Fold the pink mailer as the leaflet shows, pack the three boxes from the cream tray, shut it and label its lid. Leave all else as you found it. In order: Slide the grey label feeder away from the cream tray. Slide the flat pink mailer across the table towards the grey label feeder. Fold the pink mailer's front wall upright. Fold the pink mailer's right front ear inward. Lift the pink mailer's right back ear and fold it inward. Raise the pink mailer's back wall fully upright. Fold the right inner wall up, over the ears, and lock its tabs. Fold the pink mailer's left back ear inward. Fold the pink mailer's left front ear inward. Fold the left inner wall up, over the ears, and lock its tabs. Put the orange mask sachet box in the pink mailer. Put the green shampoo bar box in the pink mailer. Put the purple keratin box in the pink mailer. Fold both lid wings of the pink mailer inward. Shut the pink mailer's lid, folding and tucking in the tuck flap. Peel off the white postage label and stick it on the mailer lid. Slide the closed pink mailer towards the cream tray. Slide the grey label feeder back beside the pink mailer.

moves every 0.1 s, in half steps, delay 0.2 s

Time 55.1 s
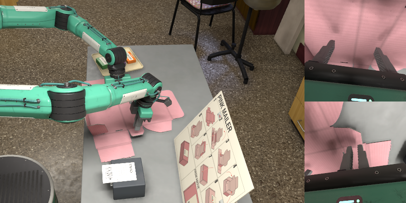C541 R498751491482598496525501403033e447665430 L476758534508594466597501524090e406699619

R499492494507504487500 L489520516
R498494491507504487526 L495528503
R500496492506504489500e495488483 L504520491500504500500
R499496494506504489521e495490483 L512506482500508500500
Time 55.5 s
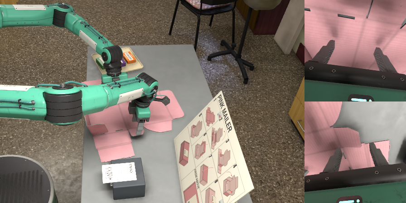C541 R498749490490600500523502403083e446662424 L474762538509594466596501528090e404700622

R499494496506502489500 L515498476500510500500
R497496495506502491500 L515498474500512500500
R498496498503502495500 L515498476500510500500
L514498478500510500500
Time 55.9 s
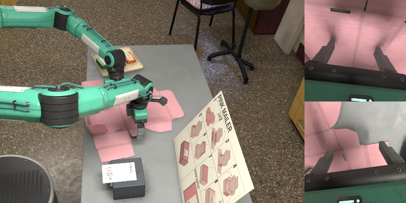C541 R499749489497600505521505402104e445660419 L477763534506594465598501521090e407700617

L509504487
L503508496
L498506500500500498500
hold
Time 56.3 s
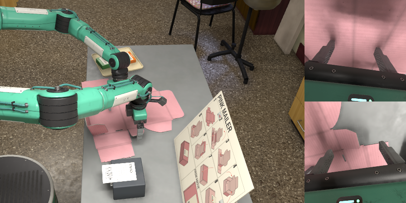C541 R499749489498600505521505402104e445660419 L479763531505594465599501517090e409701613

hold
R499506514518496504500 L498480502
R498514530535490507500 L495460505500498500500
R496520532541490510500 L481464523500488500500
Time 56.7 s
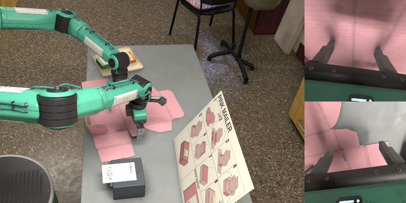C541 R499749490497600509522510403104e445661418 L479762531505594465599501516090e409701613

R494518529537494509500 L465488542500478500500e472492549
R495512524525496505500 L470508537500482500500e476498538
R497508516516498503500 L487516516
R496508509512500502500 L498522500
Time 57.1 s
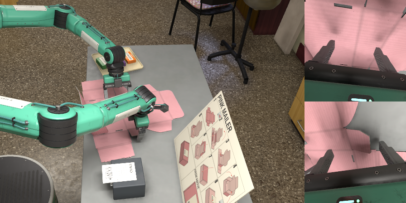C541 R498753496490594533526535410104e444672412 L475759537509594466596500527090e404698621

R494510509511502504500 L500520498
R493504515510500502500e505512507 L498510498
R492498521508500502500
R492486521506500501500
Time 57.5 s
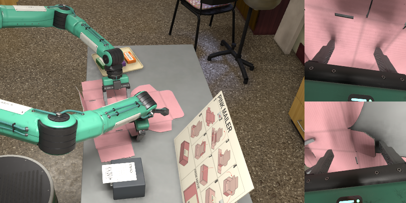C541 R498755498488591541525542413104e444676411 L475763537509594466596501528090e404700621

R493480517506500501500
R493476515506500501500
R493476515
R493478517498500500500
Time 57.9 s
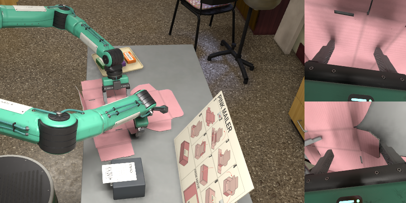C541 R497752502487589545525546415104e444675411 L475763537509594466596501527090e404700621

R492482519494500499500
R493492517489498502500
R495500513485498505485
R498508508478498506500
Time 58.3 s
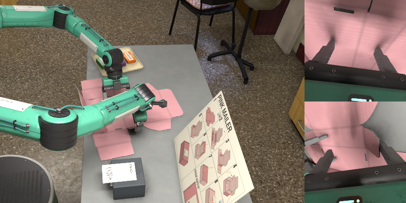C541 R496749506487590541525543413104e445673415 L475763537509594466596501527090e404700621

R498514502472498507473 L498500502
R496520497466498506500e512486572
R497524493463496503476
R498522489463494503500
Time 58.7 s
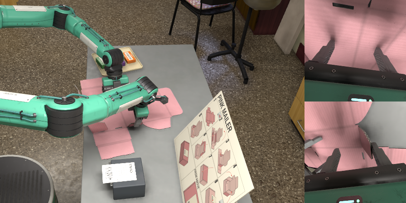C541 R496752506482596523524527407070e447670426 L475763537509594466596501527090e404700621

R499518485465496503477
R501514484471496500500
R501510484480496500482
R500504488
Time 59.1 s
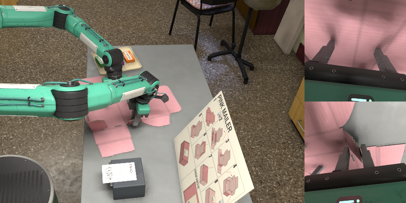C541 R496756504480598499527504404026e449669439 L475763537509594466596501527090e404700621

hold
R500522488
R500522488494500499495
R500522488494500499495
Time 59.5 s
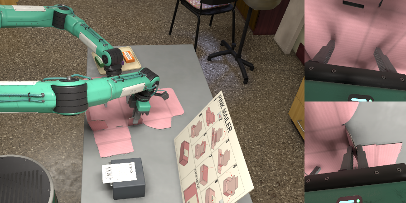C541 R496754504480598497528502404010e449669440 L474763538509594466596500528090e404700621

hold
hold
hold
hold
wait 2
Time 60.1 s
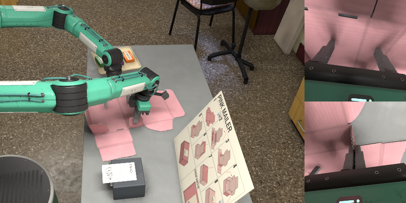C541 R496753503481598495529501404002e449668440 L474763537509594466596501527090e404700621

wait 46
L505500497
hold
hold
hold
L500468502498500500500
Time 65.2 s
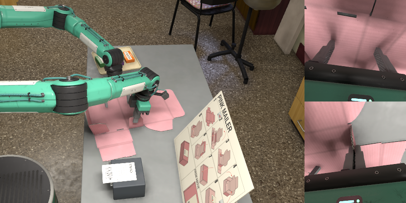C541 R496753503481598495529501404002e449668440 L475763537509594466596501527090e405700620

R498522491 L502436511494502499500
R499512496 L504430540482504496500
R498502498500500498500 L505444566469508494492e449502563
R495498493503502486500 L504454582463510493500
